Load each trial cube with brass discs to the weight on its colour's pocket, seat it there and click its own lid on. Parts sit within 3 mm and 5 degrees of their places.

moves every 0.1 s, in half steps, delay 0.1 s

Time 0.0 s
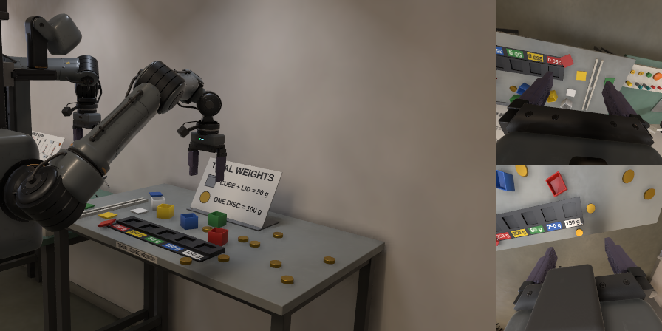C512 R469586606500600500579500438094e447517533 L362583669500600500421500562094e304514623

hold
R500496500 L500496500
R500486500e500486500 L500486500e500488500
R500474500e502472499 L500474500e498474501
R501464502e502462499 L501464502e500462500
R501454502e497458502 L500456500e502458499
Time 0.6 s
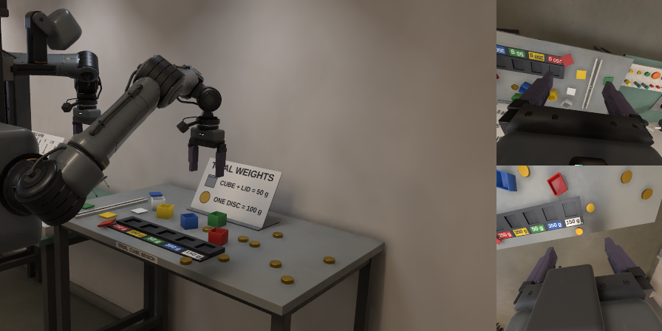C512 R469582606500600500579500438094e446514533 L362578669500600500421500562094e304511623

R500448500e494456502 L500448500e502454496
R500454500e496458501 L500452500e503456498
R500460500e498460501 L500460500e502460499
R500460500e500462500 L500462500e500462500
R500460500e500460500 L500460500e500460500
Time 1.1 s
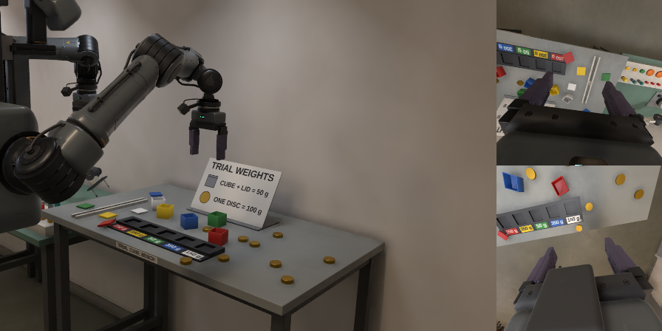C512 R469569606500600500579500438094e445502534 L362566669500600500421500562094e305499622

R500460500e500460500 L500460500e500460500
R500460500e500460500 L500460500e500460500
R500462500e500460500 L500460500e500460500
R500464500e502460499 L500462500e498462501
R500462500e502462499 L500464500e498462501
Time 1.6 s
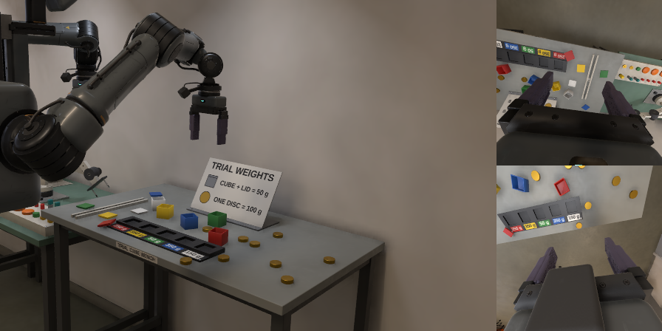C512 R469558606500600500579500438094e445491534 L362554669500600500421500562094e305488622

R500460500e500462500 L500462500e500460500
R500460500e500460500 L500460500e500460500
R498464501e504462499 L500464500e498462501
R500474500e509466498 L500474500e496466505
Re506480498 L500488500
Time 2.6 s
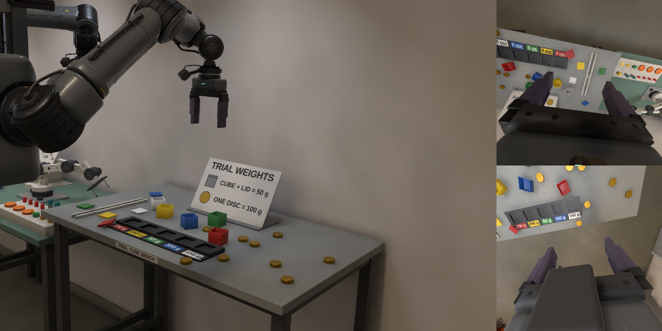C512 R469547607500600500579500438094e446478533 L362543669500600500421500562094e304475623

B501499497
B504496489
B509491479
B513487470
B517483461
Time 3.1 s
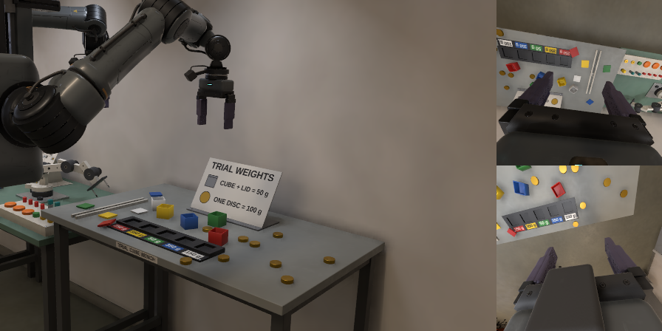C512 R477547601500600500576500435094e450478531 L373543669500600500424500565094e310474624

B520479452
B522476445
B524473438
B527471432
B529468427
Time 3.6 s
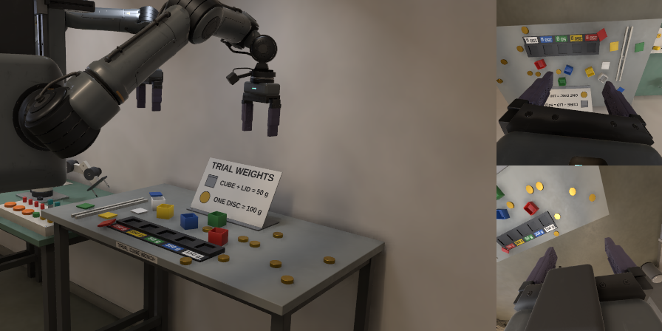C512 R509547574500600500561500421094e467478511 L421543661500600500439500579094e348474630

B530467424
B530466422
B531465421
B531465421
B530466423
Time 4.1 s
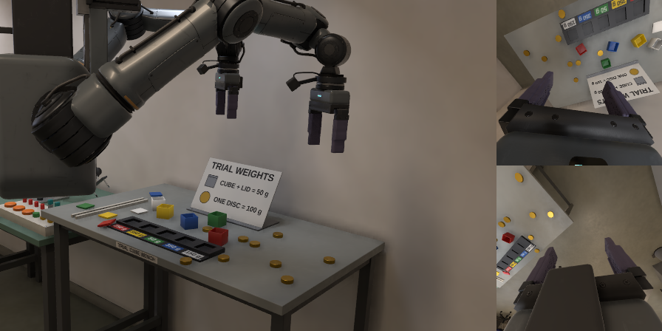C512 R545547523500600500535500406094e486478477 L487543633500600500465500594094e407474625

B529467425
B527468429
B525470434
B523473440
B521477446
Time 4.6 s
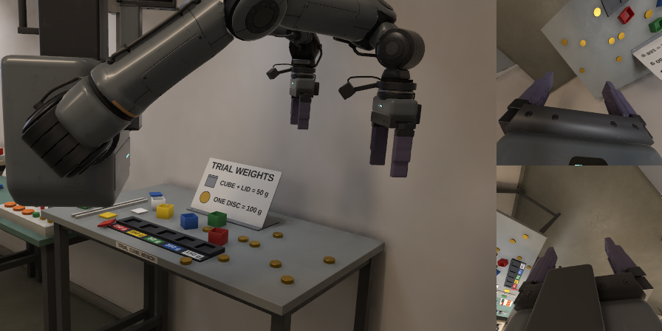C512 R564547469500600500508500400094e494478439 L537543590500600500492500600094e460474603

B519481454
B516485463
B512488472
B507492482
B503497491
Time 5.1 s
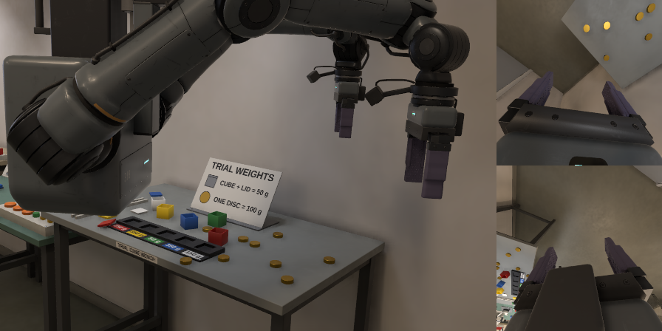C512 R567547438500600500493500400094e494478417 L559543562500600500507500600094e487474585

hold
hold
hold
hold
hold
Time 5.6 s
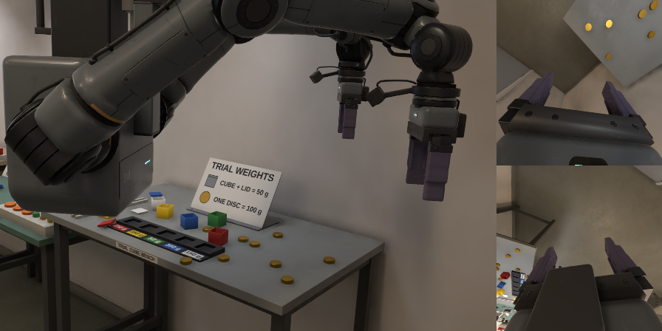C512 R567547437500600500492500400094e494478415 L560543560500600500508500600094e489474583

L500506500
L500520500501504502500
L500538500501508504500
L500554497499510506500e522532516
L499568496499512506500e525544524
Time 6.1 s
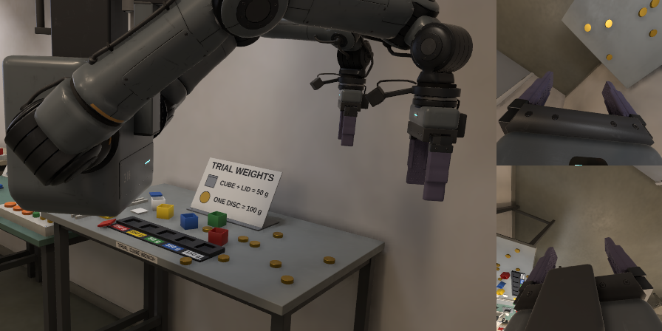C512 R567547437500600500492500400094e494478415 L560549560498600500512500599094e490476584

L495582496499514506500e525550527
L492594496499516506500e524558529
L488604497499518506500e524566532
L482608496496518505500e522574536
L478612497495518504500e514578539
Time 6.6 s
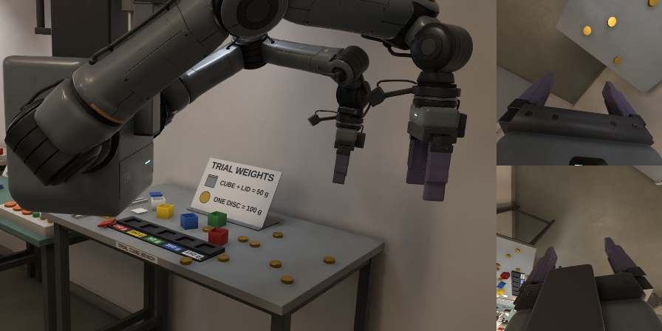C512 R567547437500600500492500400094e494478415 L558575559492600500526502596094e498491591

L473612497494516502500e508582541
L469610498496516501500e501584542
L465606503496514498500e494582539
L460600507496512498500e484580542
L460590510496510498500e478578541
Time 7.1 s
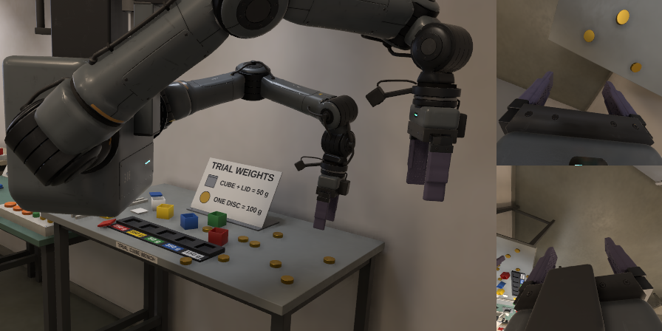C512 R567547436500600500492500400094e494478415 L549605559491600497540506591094e500514602

L460582513496508495500e471568539
L460574517498504494500e466560538
Re500502500 L460564520501504494500e464556532
L464554522502502493500e466550528
L467544522502502493500e466536525
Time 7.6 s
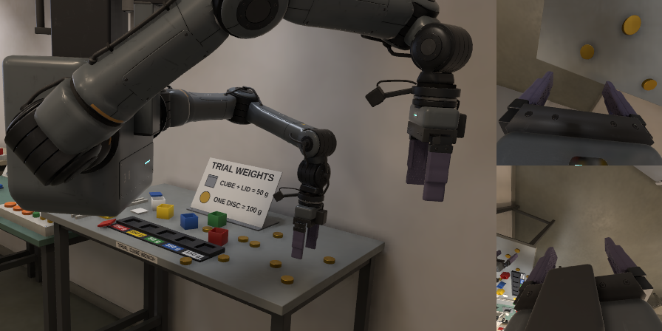C512 R567547437500600500492500400094e494478415 L538626564495600497546505589094e492532612

L471536521502502496500e467528522
L475528521502500496500e471522519
L480522517502500496500e475518513
L485516514503500498500e483510510
L492510509e491506504
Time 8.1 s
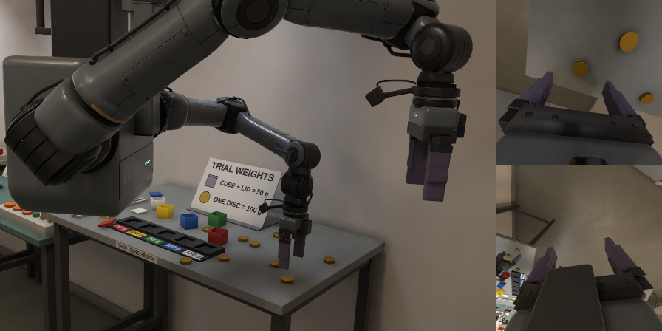C512 R567547437500600500492500400094e494478415 L531634569499600499547501588094e484540617

L497502502502500499500
hold
hold
hold
L500512500500500500460
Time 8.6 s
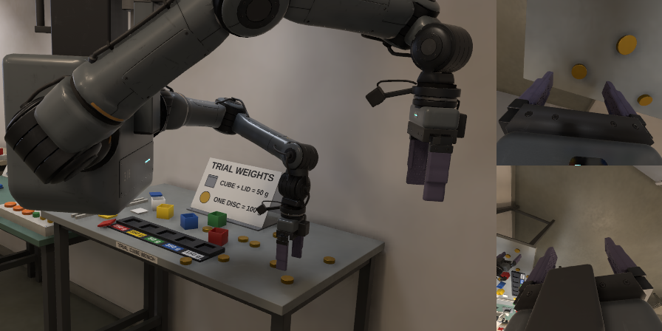C512 R567547437500600500492500400094e494478415 L531635570500600500547500588094e482541618

L498528501500500500460
L496540501500500500460
L497544500
L500538500500500500460
L500528500500500500473
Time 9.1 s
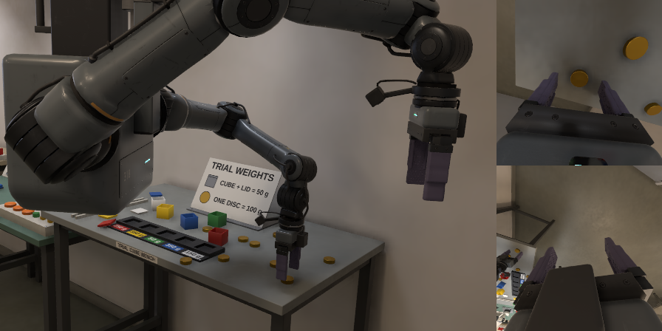C512 R567547437500600500492500400094e494477415 L530644570500600500547500588070e483544617

L500518500
L500510500
L501504502
hold
hold
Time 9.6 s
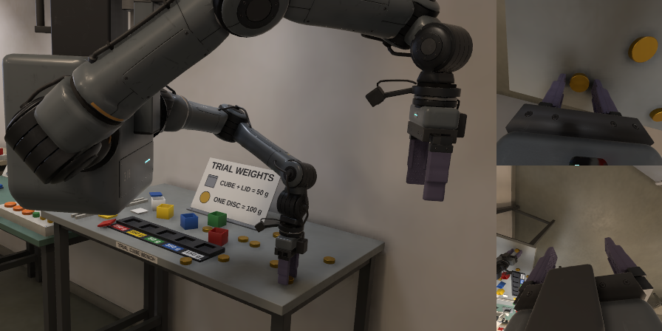C512 R567547437500600500492500400094e494477415 L530647570500600500547500588050e484546616

L500500500500500500460
L500500500500500500460
L500500500500500500460
hold
L500500500500500500460
L500500500500500500490
L500500500500500500490
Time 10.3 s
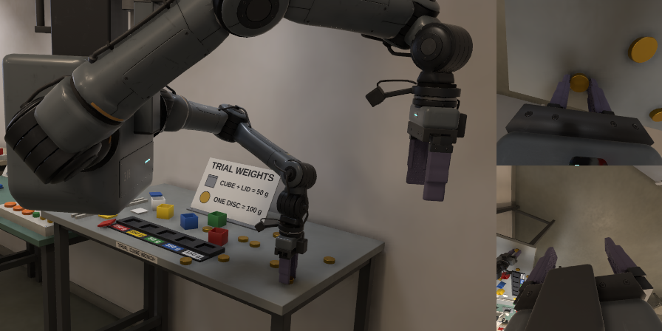C512 R567547437500600500492500400094e494477415 L530647570500600500547500588035e484546616

L500500500500500500490
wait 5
L500480500
L497458502
L487440517
L475432533500498500500
L459442555
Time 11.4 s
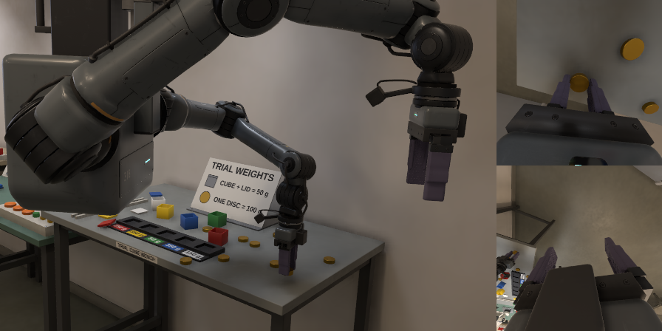C512 R567547436500600500492500400094e494477415 L529639571500600500547500588035e481543618

L447458569498498501500
L440474577498496501500
L438488581
L438496581500498500500
L437498584500498500500
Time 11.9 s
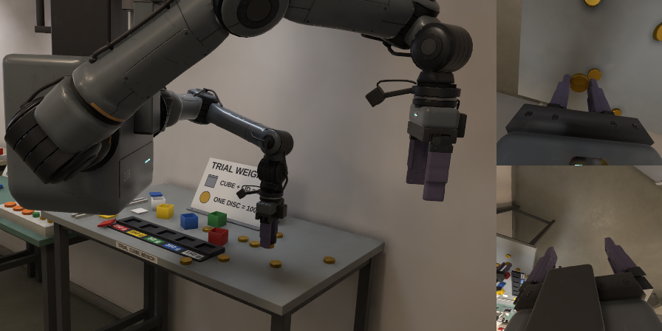C512 R567547437500600500492500400094e494477415 L515629590500600500544500590035e458535629

L437500584500496500500e410484512
L436500582e410488507
L438498581500498500500e417486499
L439500582501496502500e423482497
L437502584e428484494
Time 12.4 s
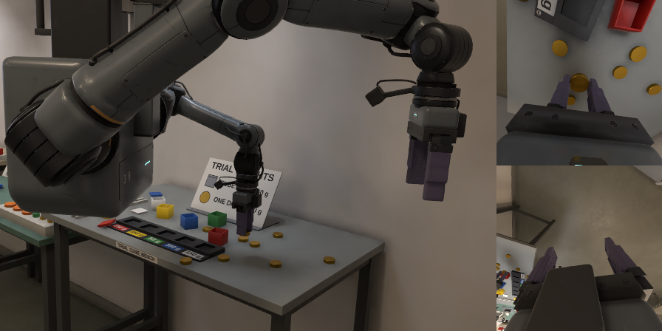C512 R567547437500600500492500400094e493478415 L498629613500600499542500591035e433530631

L438504581500498500500
L444506572500496500500
L452508563
L464512549502498499500
L475516533
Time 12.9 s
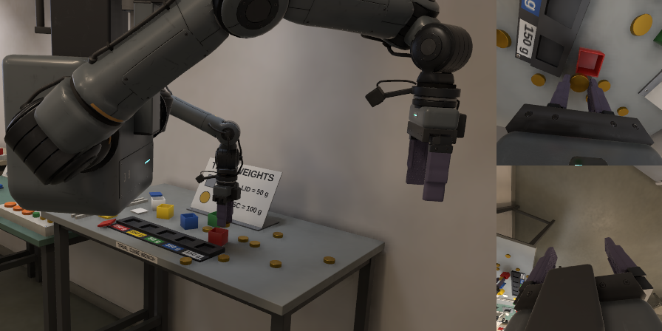C512 R567547437500600500492500400094e494478415 L482630634500600500540500592035e418526629

L487514517
L495510506
L498506501
L500504500
hold
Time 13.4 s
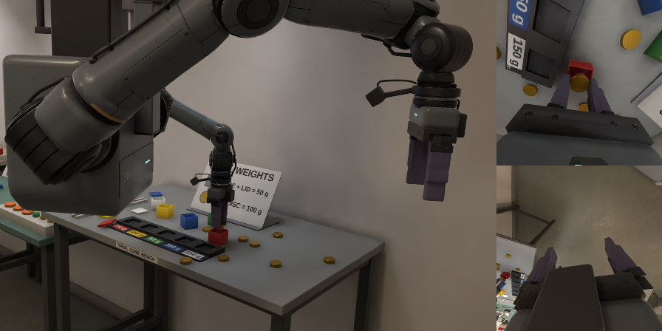C512 R567547437500600500492500400094e494478415 L478634639500600500539500592035e417525629

hold
hold
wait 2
L500506500
L500514500
L500516500
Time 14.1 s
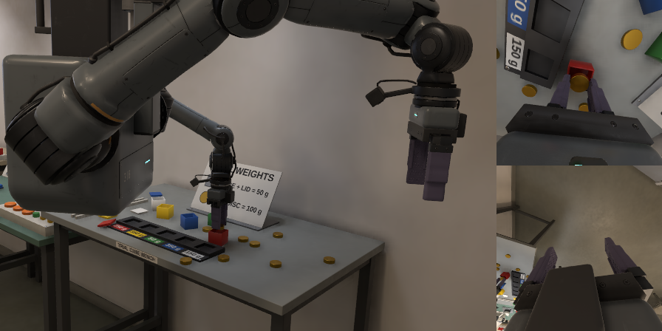C512 R567547437500600500492500400094e494478415 L479635639500600500539500592035e417526629

L499512498500500500515
L500506500
hold
L500502500
hold
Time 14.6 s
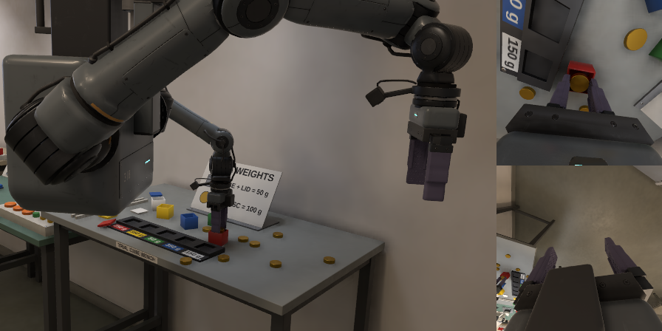C512 R567547437500600500492500400094e494478415 L479637639500600500539500592043e418526629

hold
hold
hold
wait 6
L506484495
L516470485500502500500
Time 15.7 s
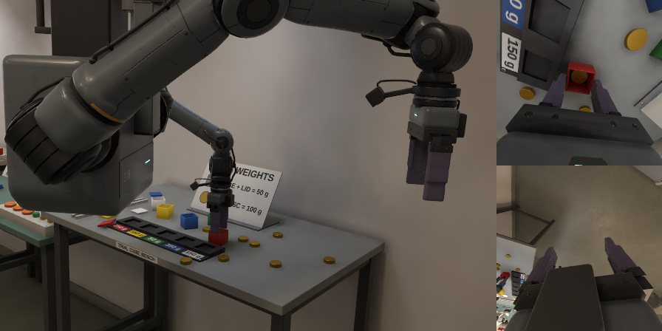C512 R567547437500600500492500400094e494478415 L479638639500600500539500592050e418526629

L539472466
L560482446500504500500e539518509
L574490432
L579494429498504501500
L579498429498504501500
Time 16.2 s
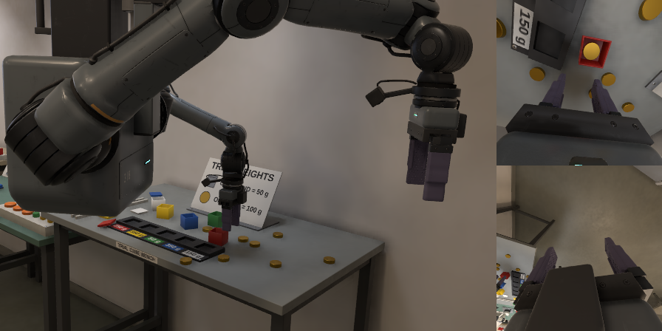C512 R567547437500600500492500400094e494478415 L491632628501600500541500591050e425528631

L581500428500504500500
L580502426500504500500
L579504429500504500500
L572506436500504500500
L561510445500504500500
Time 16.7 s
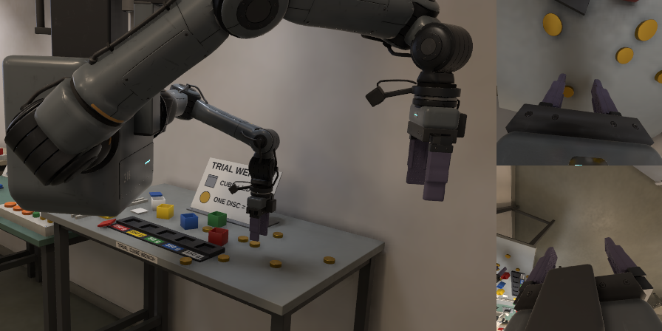C512 R567547437500600500492500400094e494478415 L513632608500600500545500589050e450534630

L546514458
L530516470500502500500
L515514484
L505512494
L503508500
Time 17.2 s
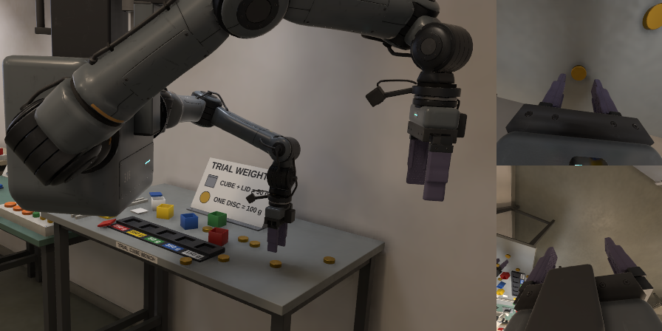C512 R567547437500600500492500400094e494478415 L524635597500600500547500588050e464537627

hold
L500500500
hold
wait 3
L498520501
L498540501
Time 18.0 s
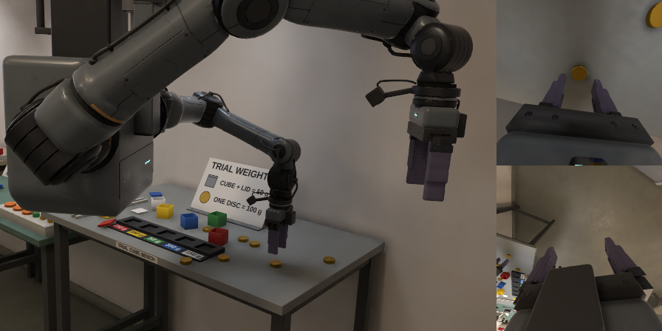C512 R567547437500600500492500400094e494478415 L524636597500600500547500588050e465538627

L499544498
L502538499
L500528500
L498516501
hold
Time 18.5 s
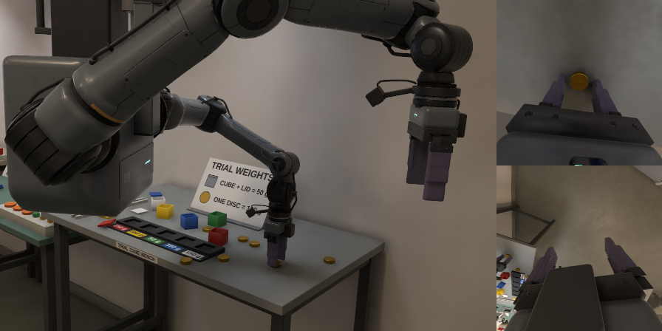C512 R567547437500600500492500400094e494478415 L524646597500600500547500588050e467541625

L500502500
L502500499500500500460
L500500500500500500460
L500500500500500500460
hold
hold
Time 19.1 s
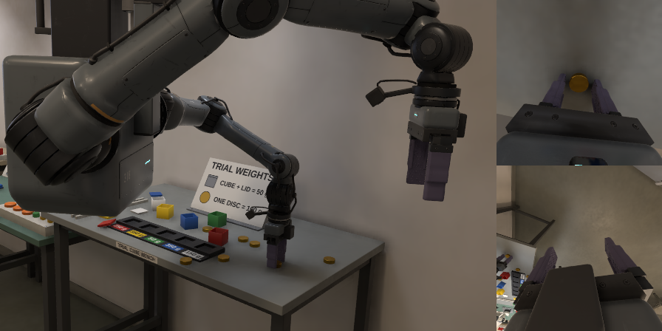C512 R567547437500600500492500400094e494478415 L524647597500600500547500588049e467541625

L500500500500500500465
hold
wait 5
L500480500
L497458502
L485442514
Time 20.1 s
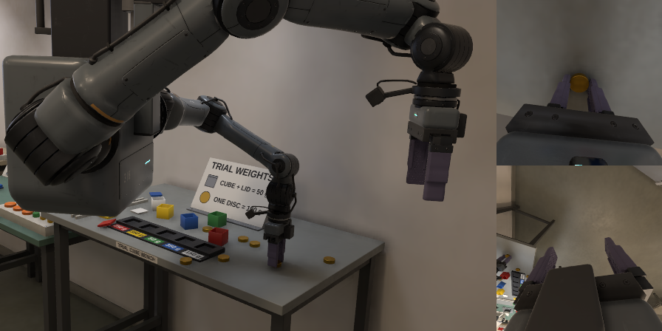C512 R567547436500600500492500400094e494478415 L524646597500600500547500588035e467541626

L470434527500498500500
L452442546
L438458558500496500500
L430474564
Re501500502 L427486566500496500500e410482507
